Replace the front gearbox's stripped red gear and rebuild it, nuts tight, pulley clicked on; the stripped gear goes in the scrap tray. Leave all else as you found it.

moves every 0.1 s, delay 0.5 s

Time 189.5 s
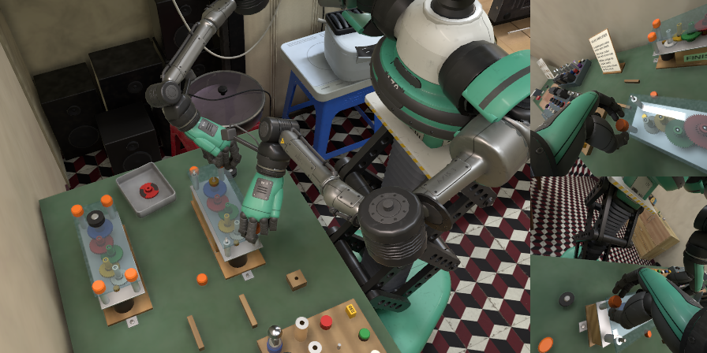C550 R472733461501600499599499487025t515527624i524566626m506567626r490540566l479539559e487663529 L493733414500600500521500598026t515474624i524433626m507433625r490460566l478460559e546665372

R501499502500551500500t502520493i498490497r500500497 L501500500500550500500t503472488i498514494m499514493
R502499502500557500500t502517494m500493497r500500497l501501497e516495550 L502500500501556500500t502475490i498511496m500512495r500500497l501500497e529478466
R502499501500557500500t503519494i498489497m500491497r500500497 L502500499501558500500t502474490i498512496m500513495r500500497
R502499501499555500500t504521493i498489496r500500497l500500498 L502500499500558500500r500500497l500500498e537481468
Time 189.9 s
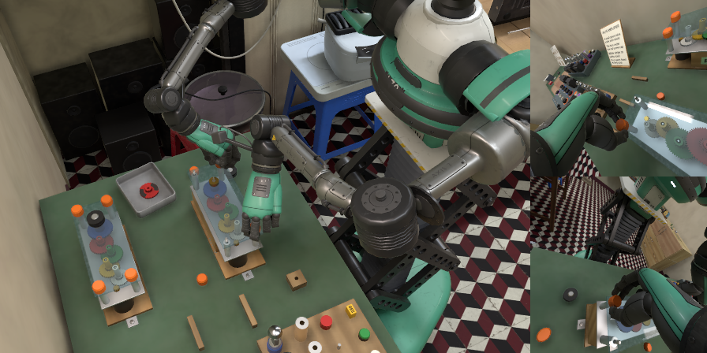C550 R472733461500600500599500486016t515530624i524562625m506561625r490540565l479539559e487663529 L493732414500600500523500597018t516471624i524438626m507437626r490460566l478460559e546664372

R502499501499551500500r500500497l500500498 L502500499500555500500t501476491m499513495r500500497l500500498
R502499501499548500500t505518494i498491497m500492497l500500498 L502500499500552500500t501479492i498511496m499511495r500500497l500499498e529483481
R502499501500544499500t505515495i499492497m500493497r500501497l500501498 L502500499501548500500t500482494i498510497m499510496l500499498
R503499501500539499500t504514495l500501498 L502500499501543499500t500484495r500499497l500499498
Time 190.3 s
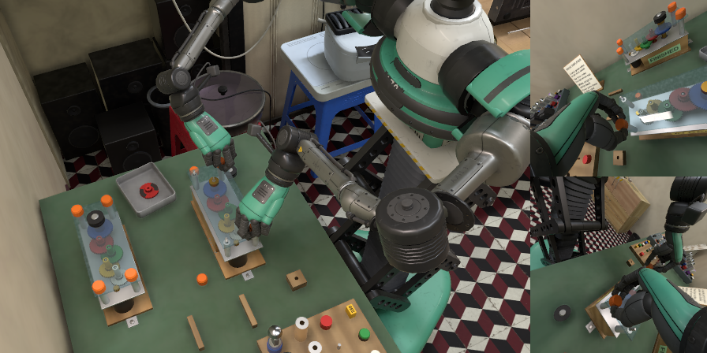C550 R472734461500600501562501422015t513532624i524561625m506561625r490540561l479540555e493662547 L493733414500600500583500555014t516468624i524439625m507439625r490460562l479460556e556655359

R503499500499534500500t504512496 L502501500501537499500t499486495i498509497m499509496l500499498e499474503
R503499500499529500500r500501499l500501499 L502501500501530500500t499488496i498509497l500499498
R503499500500525500500t504514496 L502500499501524500500i499508498m500508497r499499499
R503498500500523500500t504517494i498490497m500491496r500502499 L502500499500522499500t501485495i499509497m500510496e494488506
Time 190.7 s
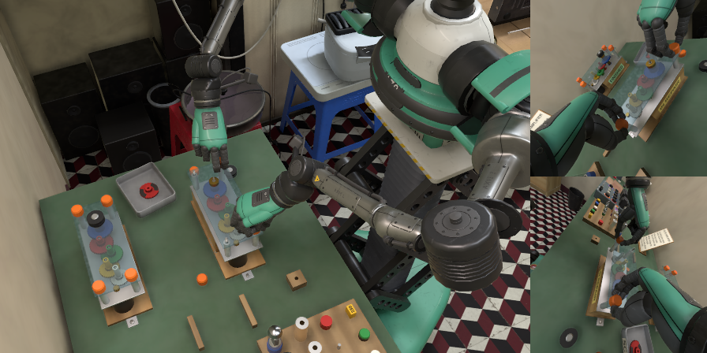C550 R472734461500600501498501400015t514532624i524562625m506562625r490540558l479540553e500659559 L493732414500600499599500484015t516468624i524438625m506438625r490460559l479459553e568648351

R503498500500524500500t504518494 L501500499500523500500t502482494i498510497m500511496r500498499e502517496
R503499499500526500500m499490496 L501500500500524500500e509537489
R503499499501527500500i497489496 L502500499501525500500t501482494m500510496
R503499499501534500500 L501500499501532500500t501483494e501539498
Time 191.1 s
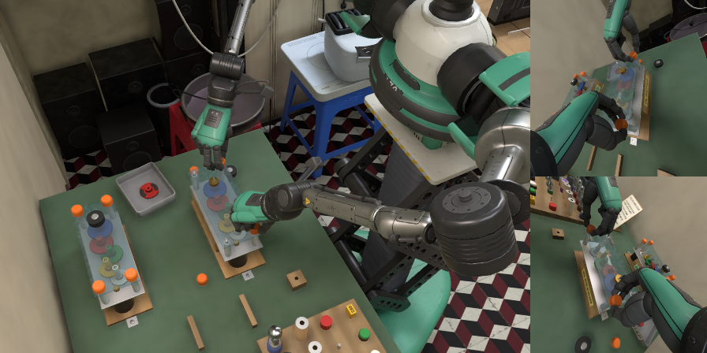C550 R472734462501600500456500410015t514532624i524562625m506562625r490542556l478541551e502659562 L493732414500600500582500443015t515468623i524439625m505438625r490459557l478458551e566638353

R502499499500545500500t505516495m500491496 L501500499501542499500
R502499499500553500500 L501500500500550499500t501485495i499509497m500509496
R501499499500557500500 L500500500501555500500e467518525
R501499499501558500500e480518448 L500499500501557500500
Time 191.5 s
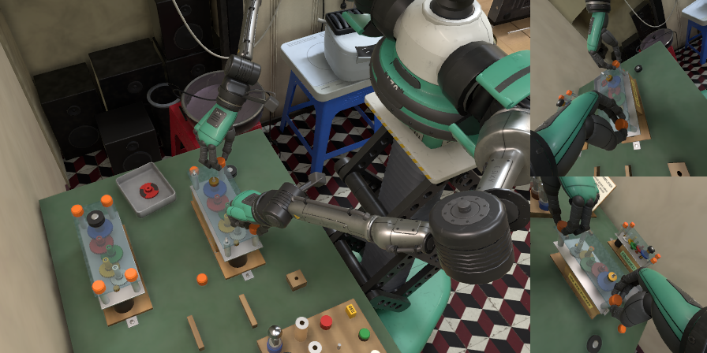C550 R472734462501600500427500431014t514533623i524562625m505562625r490543556l478542551e501661560 L493732414500600499559500419015t515468624i523439625m506438625r490457556l478458551e568648351

R500499499501557500500t502516495m500493498 L500499500501557500500i498508498m500508497
R500498498501542500500t500508498i499495499m500497499 L500499501500542500500t501493498i499504499m500504499
R500498499501521500500t500501500i500501500m500501500 L500499501500520500500t500501500i500499500m499500500
R501499499501505501500t501499500i500501500m500501500 L500499500499504500500m500499500
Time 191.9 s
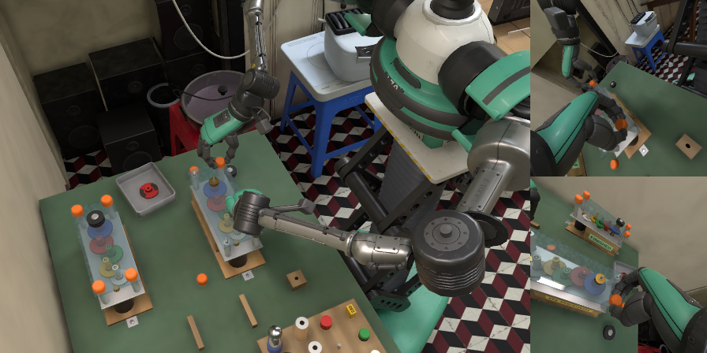C550 R472734462501600499400501495014t516532624i524562625m505561624r490543556l478542551e495668548 L493733414500600500496500400015t515468624i524439625m506438625r490457556l478458551e560660356

R501499499500499501500t501499500i500502500m500502500 Lt499501500i500498500m500498500
R500499500500487500500t501499500i500502500m500502500 L500500500499487500500t499501500i500498500m500498500e508496491
R500499500500469500500t500497500i500503500m500503500e503484525 L501500500500469500500t499503500i500497500m500497500
R501499500500454500500 L501500499500454500500m500497500
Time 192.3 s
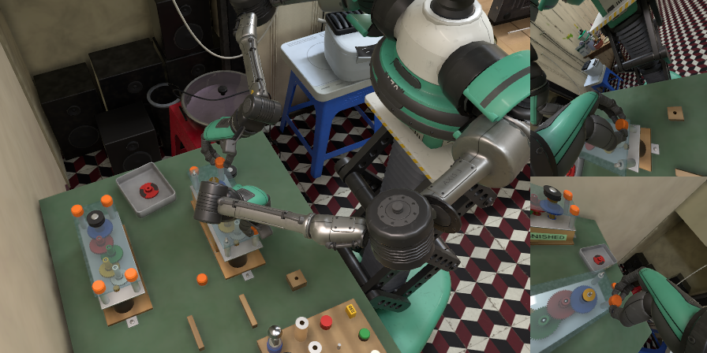C550 R472734461501600500414501551016t515531624i524563625m505561625r490543556l478542551e491674533 L493733414500600501442501419017t515470624i524439625m505438625r490457556l478458551e549662367

R502499501500446500500 L502499499500446500500t500501500e538491467
R502499501500446501500t500499500m500502500r500499504l500500502 L502499500500445500500t500501500i500498500m501498500r500501504l500501503
R501499501499449501500t500499500m501502500l500499503 L501499500500448500500r500502504e530479478
R500500501499453500500t499499500r500497504l501497504 L501500500499453501500t501501500i500498500r500501503e519471487
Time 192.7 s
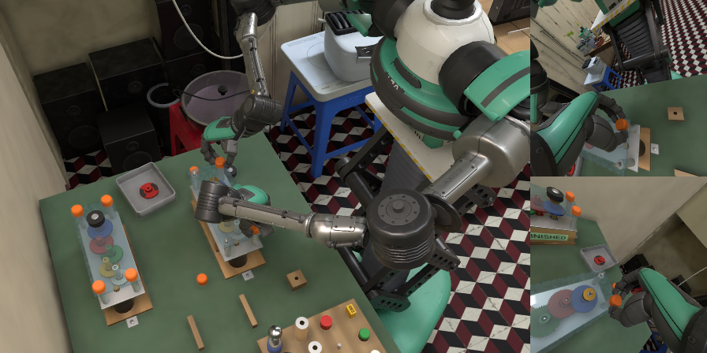C550 R472734461500600500406500533021t516529624i524566625m505564625r490543556l478542551e491671537 L493733414500600500459500409021t514472624i524436625m505435625r490457556l478458551e552661363

R500500501500461500500r500498503l501498503 L500500500500461501500r500500502l500500502
R499499501500468500500r500498503l501499503 L501500500500468500500r500500502
R500500500499472500500t500499500r500500502e505489508 L501500500500472500500l501502503e498478501
R500499500499472500500r500500502l500500502 L501500501500472500500r500500502l501502503e504494498
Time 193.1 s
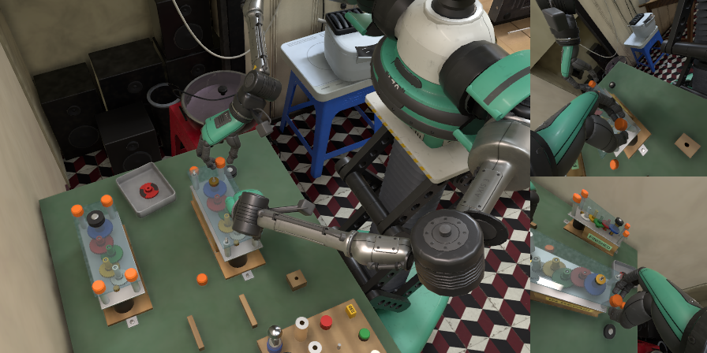C550 R473733461500600501408500460025t516527624i524567626m505567625r490542559l478541553e498664555 L494733413501600499532499405026t514473624i524433625m506433625r490458559l478459553e566656352

R500500500500469500500r500500502l500500502 L501500501500469500500l501501503e509514494
R499500501500466500500 L500500500500465500500r500500502
R499499500500464500500r500500502 L499500499500463501500r500500502
R499500500500463500500l500500501 L498500499500462501500l500500501
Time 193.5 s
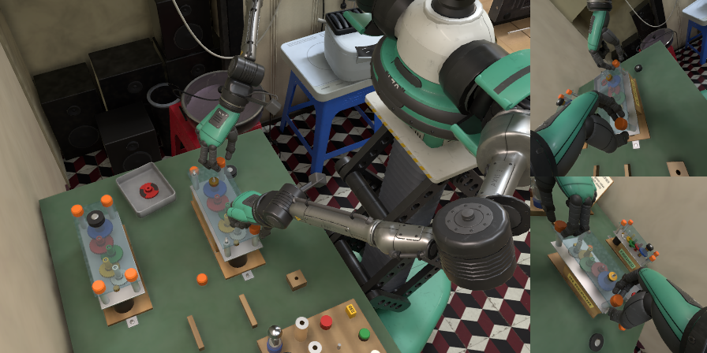C550 R473734462500600501438501421026t515526624i524567626m506568625r491540563l479539557e502659561 L494733413500600499573499431027t515474624i524432625m506432625r490459561l478460556e568645351

R499499499500461500500i500501500 L498499500499461501500r500501501e487516507
R499500500500459500500 L499499501499459500500
R500500500500453500500 L499499501499454500500r500501501e471513519
R500499499499447500500 L499500501500447500500
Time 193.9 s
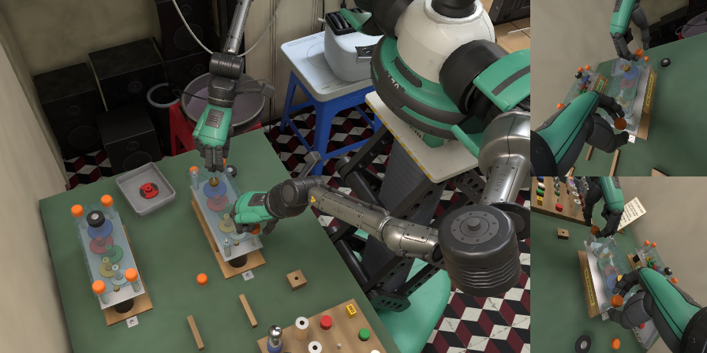C550 R472734462500600501480501402027t515526624i524567626m506568625r491540565l479539559e501656560 L494733414501600500596499472027t515474624i524432625m506432625r490459564l479461558e571652349

R500500499500443500500 L499500500499443500500r500500501e462518533
R500500499500442500500 L499500500499442499500
R500500499501444500500 L499499501499445499500e469517536
R500500499501450500500t500501500i500498500m500498500 L500500501500450499500i500501500m500502500e472504533
